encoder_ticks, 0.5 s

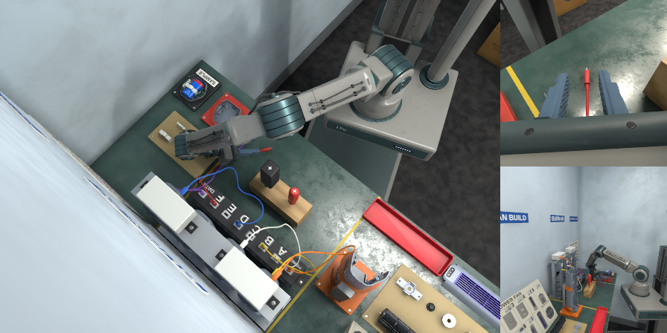R joints 32 66 -31 81 21 104 -17, 323 -307 58, -50 72 -48, 82 57 1, 33. Torso joints 465. Camera 804 -52 1351, -30 -17 -94, -37 93 -5
2413,2796,1690,2964,2290,3227,1852,33,465

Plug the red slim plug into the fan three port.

2409,2812,1696,2987,2307,3203,1866,33,465
